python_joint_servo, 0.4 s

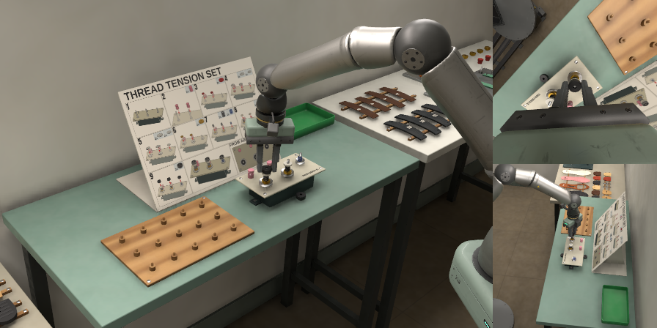R joints 24 39 -21 86 15 58 43, 503 -354 957, 0 0 -100, 100 -2 0, 25. Torso joints 516. Base. Camera 745 866 1685, -13 -85 -50, -99 13 4
arm.servo_j([0.413, 0.679, -0.358, 1.497, 0.261, 1.012, 0.757])
arm.gripper.move(0.025)
torso.move(0.516)
base.move(0.000, 0.000, 0.000)

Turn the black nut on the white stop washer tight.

arm.servo_j([0.407, 0.681, -0.367, 1.496, 0.267, 1.013, 0.791])
arm.gripper.move(0.016)
